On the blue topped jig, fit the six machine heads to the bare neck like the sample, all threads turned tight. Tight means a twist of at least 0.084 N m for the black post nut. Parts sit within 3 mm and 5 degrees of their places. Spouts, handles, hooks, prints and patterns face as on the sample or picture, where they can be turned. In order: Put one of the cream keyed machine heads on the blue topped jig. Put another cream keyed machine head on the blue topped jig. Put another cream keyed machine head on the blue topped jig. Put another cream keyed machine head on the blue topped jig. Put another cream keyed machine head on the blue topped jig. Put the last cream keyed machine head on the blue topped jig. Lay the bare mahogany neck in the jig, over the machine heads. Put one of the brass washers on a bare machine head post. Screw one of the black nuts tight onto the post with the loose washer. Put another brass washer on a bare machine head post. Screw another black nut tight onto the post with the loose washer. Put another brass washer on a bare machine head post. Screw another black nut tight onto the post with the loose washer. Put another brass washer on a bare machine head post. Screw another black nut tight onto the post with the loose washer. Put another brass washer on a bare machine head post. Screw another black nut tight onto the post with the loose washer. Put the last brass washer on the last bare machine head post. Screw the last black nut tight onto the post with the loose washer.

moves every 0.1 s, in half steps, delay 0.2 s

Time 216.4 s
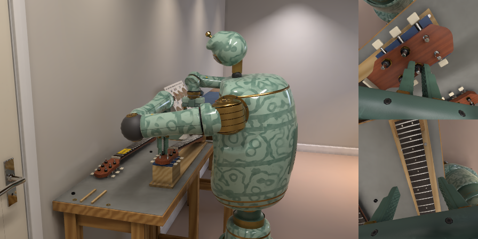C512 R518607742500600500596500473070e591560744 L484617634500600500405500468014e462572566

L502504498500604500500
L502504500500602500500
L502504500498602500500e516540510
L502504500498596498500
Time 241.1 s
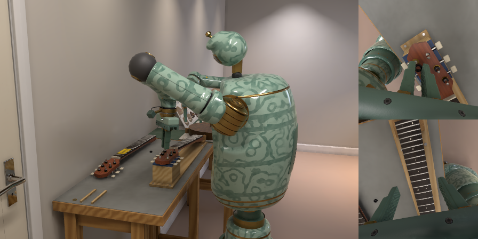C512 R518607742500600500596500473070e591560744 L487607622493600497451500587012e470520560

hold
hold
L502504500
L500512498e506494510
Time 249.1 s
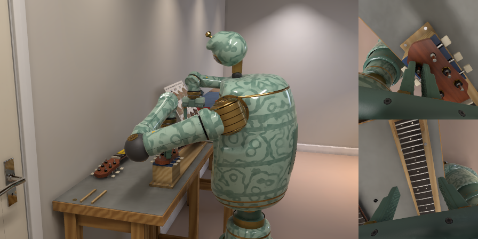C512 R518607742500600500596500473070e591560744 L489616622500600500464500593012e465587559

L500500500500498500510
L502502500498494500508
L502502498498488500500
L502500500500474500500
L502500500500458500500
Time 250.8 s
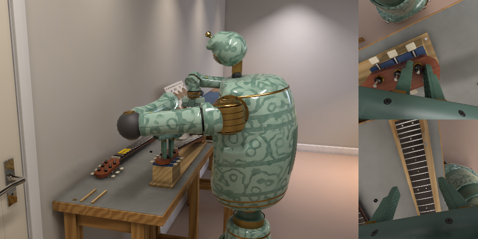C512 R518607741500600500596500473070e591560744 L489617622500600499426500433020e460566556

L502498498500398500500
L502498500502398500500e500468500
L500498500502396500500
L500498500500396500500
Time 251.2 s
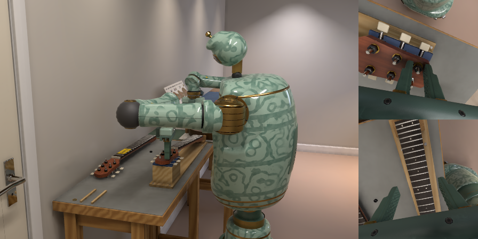C512 R518607741500600500596500473070e591560744 L489617622500600499496499400020e459557556

L500498500500396500500
L500498500500400500500
L500500498500408500500
L500500498500420500480
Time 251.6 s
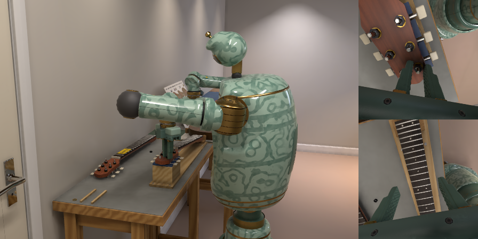C512 R518607741500600500596500473070e591560744 L489617622500600499569500427020e460549557

L502498500500444500500
L502498500500470500500
L500498500500510500500e498510498
L500498500500550500500e494528494
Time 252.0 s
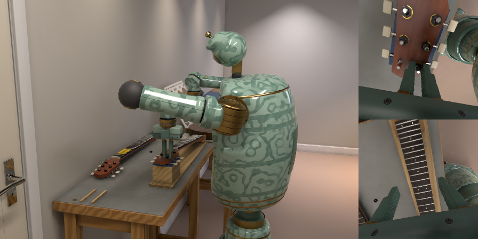C512 R518607741500600500596500473070e591560744 L489617622500600499598500478012e461542558

L502500500500580498500
L502500500500596500500
L502500500500600500500
L502500500500602498500
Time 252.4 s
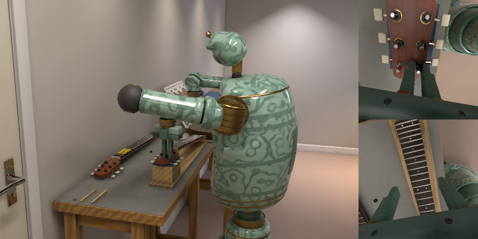C512 R518607741500600500596500473070e591560744 L489617622500600499586499449012e460546557

L502500500500604498500
L502500498500602500500
L502500498500602500500e498544494
L502500498500604500500
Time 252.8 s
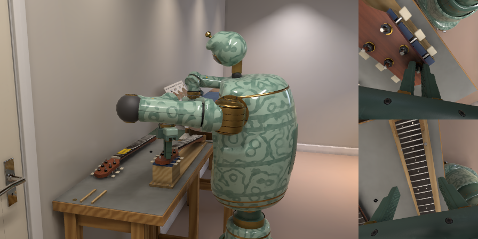C512 R518607741500600500596500473070e591560744 L489617622500600499525499403012e459554556

L502500500498604500500
L502500500498602500500
L502502498500602498500e504544500
L502502498500602498500
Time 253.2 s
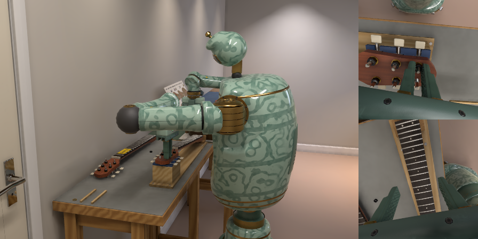C512 R518607741500600500596500473070e591560744 L489617622500600499449499414012e459563556

L502502498500602500500
L502502498498604500500e508542506
L500502498498604500500
L500502498500602500500
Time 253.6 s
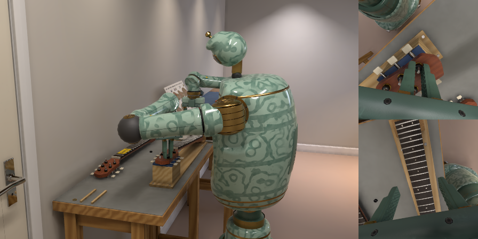C512 R518607742500600500596500473070e591560744 L489617622500600500403500475012e460571556

L500502498500602500500
L500502498498604500500e512542508
L500502498498602500500
L500502498498596500500
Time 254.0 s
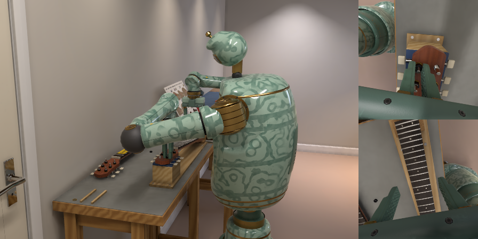C512 R518607742500600500596500473070e591560744 L489617622500600500414500551012e462580557

L500502498500560500500
hold
hold
hold
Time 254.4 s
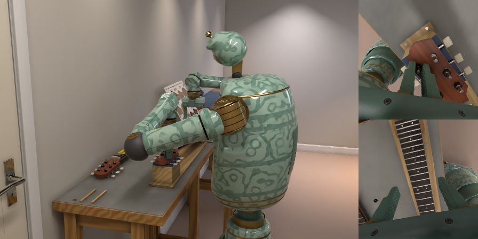C512 R518607741500600500596500473070e591560744 L489617622500600500463500593012e465587559

L500502500498496500510
L500502500498488500508
L500500498500474500500
L500498498500456500500
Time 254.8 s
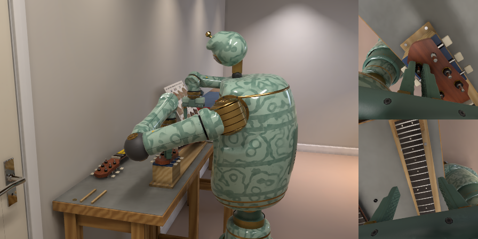C512 R518607741500600500596500473070e591560744 L489617622500600499462501593021e464586559

L500498500500430500500e492480496
L500500500500408500500
L500500500500398502500
L502498500500396502500e490462494
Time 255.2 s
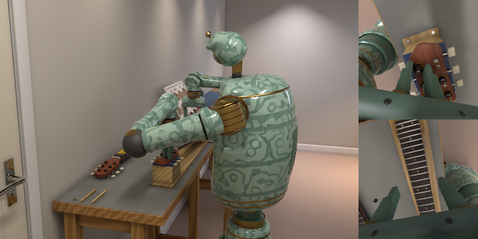C512 R518607741500600500596500473070e591560744 L489617622500600499427501569020e463583558

L502498498502396500500
L500498498502396500500
L500498500500398500500
L500498500500398500500e494462498
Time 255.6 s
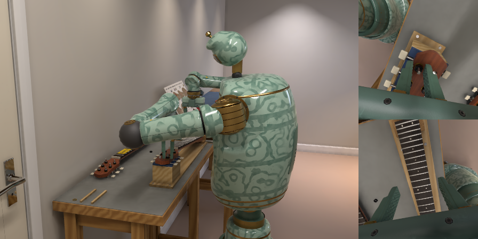C512 R518607741500600500596500473070e591560744 L489617622500600499400500496020e461575557

L500498500500396500500
L500498500500396500500
L500498500500396502500
L502498498500396502500e498466500
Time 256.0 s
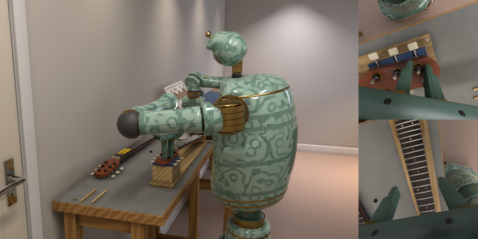C512 R518607741500600500596500473070e591560744 L489617622500600499433500426020e460566556

L502498498502398500500
L500498500500398500500
L500498500500396500500
L502500500500396500500
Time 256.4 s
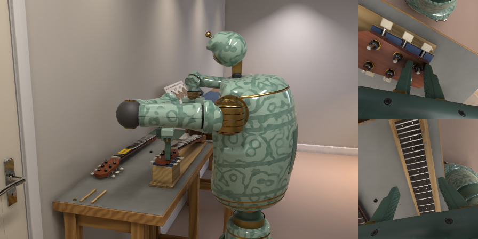C512 R518607741500600500596500473070e591560744 L489617622500600499506499400020e459558556

L502498500500398500500
L500498500500398500500
L500498500502408500500e504474500
L500498498502422500480
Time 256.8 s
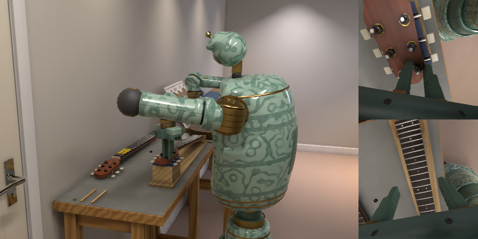C512 R518607741500600500596500473070e591560744 L489617622500600499575499434020e460548557

L500500498500444500500
L502500500500470500500
L502500500500510500500
L502500500500550500500
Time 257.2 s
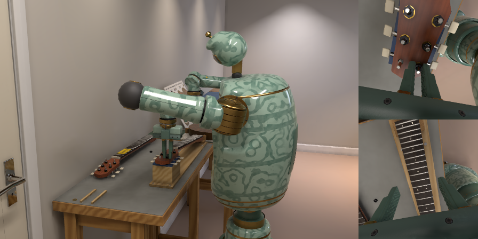C512 R518607741500600500596500473070e591560744 L489617622500600499598500480012e461543558

L500500500500578498500
L500500500500594500500
L500502500500602500500
L502502500500604500500
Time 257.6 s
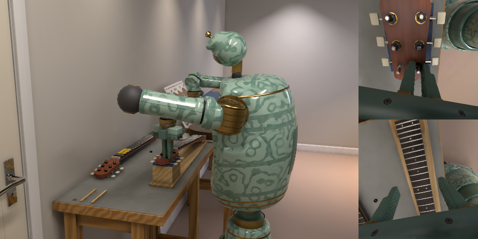C512 R518607741500600500596500473070e591560744 L489617622501600499581499442012e460546557

L502502498500602500500e496544494
L502502498500602500500
L502502500500602500500
L502502500498604500500
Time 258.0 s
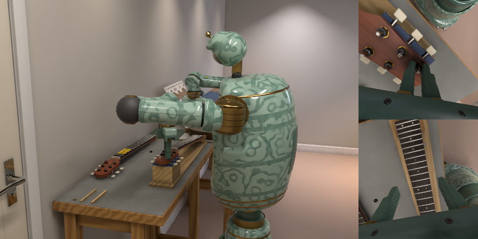C512 R518607742500600500596500473070e591560744 L489617622500600500516499401012e459554556

L502502500498604500500e500544500
L502502498500602500500
L502502498500602498500
L502502498500604498500
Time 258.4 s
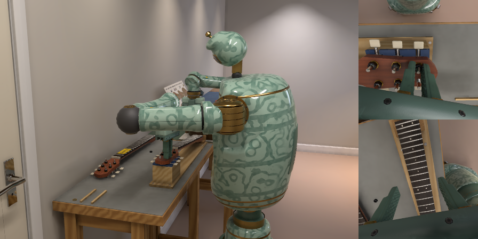C512 R518607742500600500596500473070e591560744 L489617622500600499441499419012e459562556

L502502498500604500500e506544504
L502502498498604500500
L502504498498604500500
L502504498500602498500e512544504
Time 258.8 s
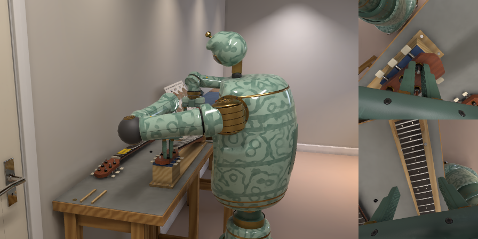C512 R518607742500600500596500473070e591560744 L489617622500600500401500485012e460571556

L500504498500602498500
L500504498498602500500
L500504498498602500500e514542510
L500504498500596498500
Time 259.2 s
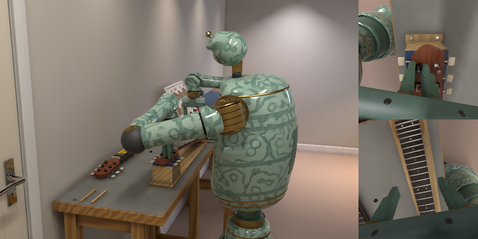C512 R518607741500600500596500473070e591560744 L489617622500600500420500559012e462580557

L500504500500560498500
hold
hold
L502504498500500500500
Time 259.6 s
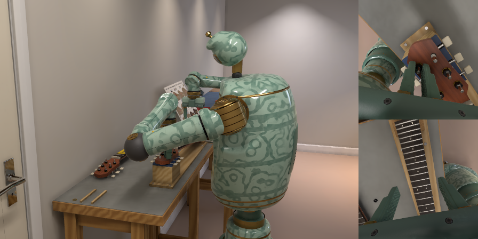C512 R518607741500600500596500473070e591560744 L489617622500600499463501593012e465586559

hold
hold
L500500500500500500500
hold
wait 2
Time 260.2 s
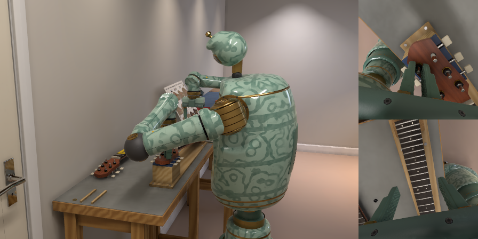C512 R518607741500600500596500473070e591560744 L489617622500600500464500593012e465587559

L500500500500500500500
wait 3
L500500500500500500510
L500500500500496500508
L502502500500488500500
L502502498500474500500
L500500498500456500500
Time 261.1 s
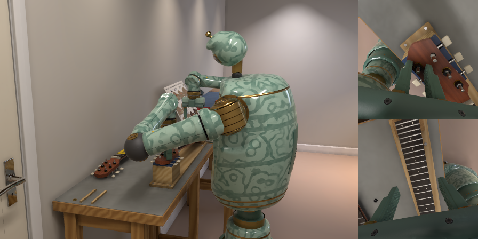C512 R518607741500600500596500473070e591560744 L489617623500600499463501593021e465586559

L500498498500430500500
L500498500500408500500
L500498500500398500500e490466494
L500498500500396502500
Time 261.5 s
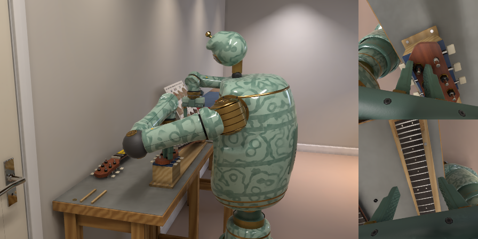C512 R518607741500600500596500473070e591560744 L489617622500600499434501575020e463583558

L500500500500398502500
L502498498502398500500
L500498498502396500500e494466494
L500498500500396500500
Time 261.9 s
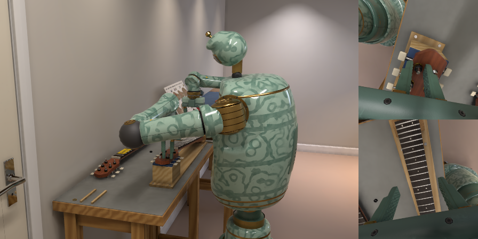C512 R518607741500600500596500473070e591560744 L489617622500600499400500506020e461574557

L500498500500398500500
L502498500500396500500
L502498500500396500500e498466500
L500498500500398500500
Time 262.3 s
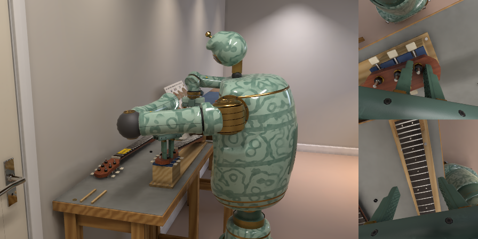C512 R518607741500600500596500473070e591560744 L489617622500600499426499433020e460565556

L500500500500398500500
L500500498500396502500
L502498498500396500500
L502498500500396500500
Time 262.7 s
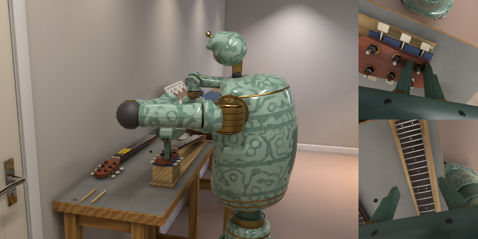C512 R518607741500600500596500473070e591560744 L489617622500600499495499400020e459557556

L500498500500396500500e504470506
L500498500500400500500
L500498498500408500500
L500498498500420500480
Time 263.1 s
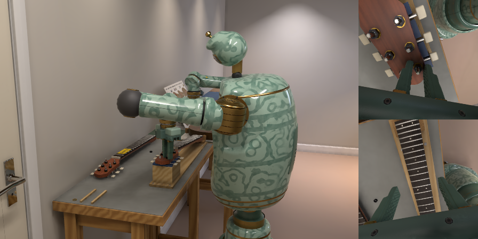C512 R518607741500600500596500473070e591560744 L489617622500600499569499427020e460549557

L500500500500444500500
L502500500500470500500
L502500500500510500500
L502500500500550500500
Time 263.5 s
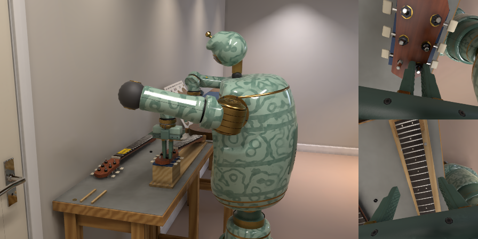C512 R518607741500600500596500473070e591560744 L489617622500600499597500478012e461542558

L502500500500582500500
L502502500500602500500
L502502500500608500500
L502502500500610498500
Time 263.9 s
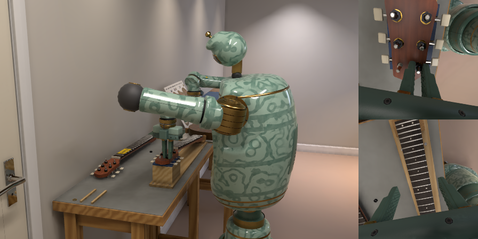C512 R518607741500600500596500473070e591560744 L489617622500600499586499449012e461545557

L502502500500610498500e496548494
L502502500500610500500
L502502498500610500500
L502502498500610498500e500550496
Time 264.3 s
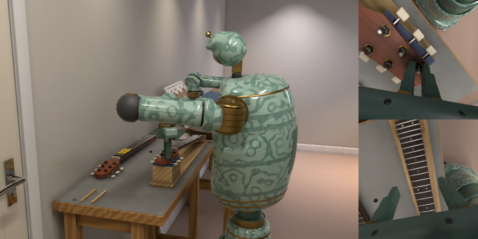C512 R518607741500600500596500473070e591560744 L489617622500600499521499402012e459554556

L502502498500610498500
L502502500500610500500
L502504500500610500500
L502504498500610500500e506548502
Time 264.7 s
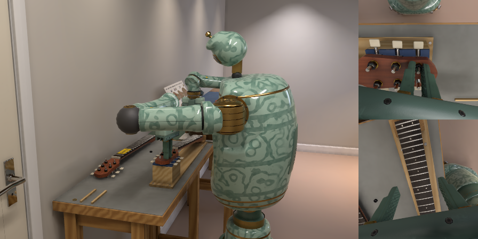C512 R518607741500600500596500473070e591560744 L489617622500600499441500419012e459563556

L502504498498610498500
L502504498498610498500
L502504498500610500500e512548504
L500504498500610500500
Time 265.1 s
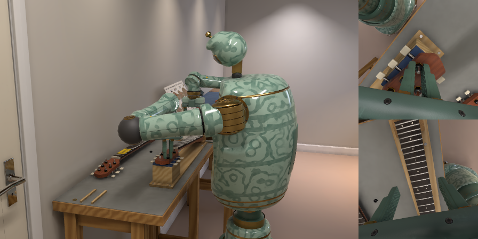C512 R518607742500600500596500473070e591560744 L489617622500600499401500489012e460572556

L500504498498604498500
L500504498498594498500
L500504500500582500500e512538506
L500504500500566500500
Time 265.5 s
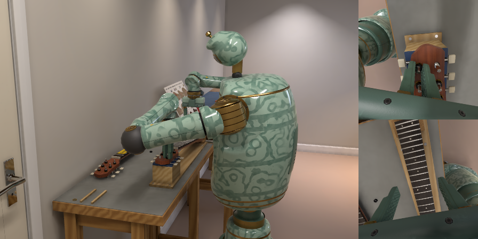C512 R518607741500600500596500473070e591560744 L489617622500600499424501565012e463581557

L500504500500538500500
L500504500500514500500
hold
hold
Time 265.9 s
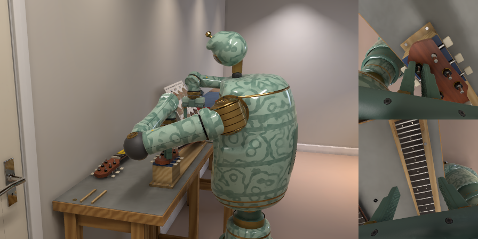C512 R518607741500600500596500473070e591560744 L489617622500600499462501592012e464586559

L500500500500500500500
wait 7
L500500500500500500510
L500500500500500500508
hold
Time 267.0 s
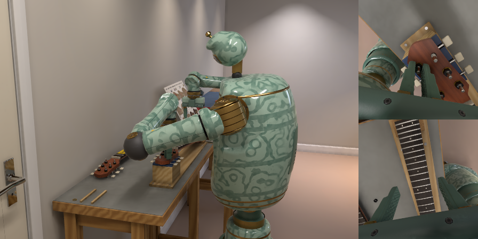C512 R518607741500600500596500473070e591560744 L489617622500600499463501593012e464586559

hold
L502496500
L502492500
L500482498
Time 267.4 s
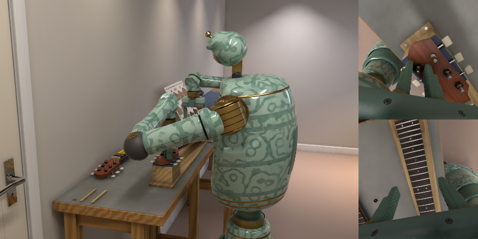C512 R518607741500600500596500473070e591560744 L489617622500600499463501593020e464586559

L498462498
L492448496500490500500
L468452484500464500500
L440464472500436500505
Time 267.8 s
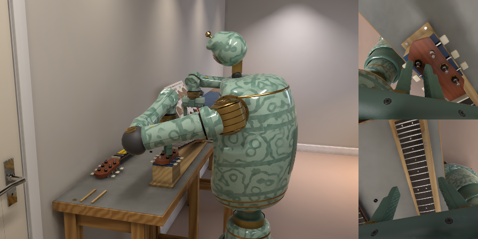C512 R518607741500600500596500473070e591560744 L489611622500600499462501593020e463581559

L422480462500416500500
L416494458500406500500e500482436
L414500458502406500500e504486440
L414500458500406502500e504480444
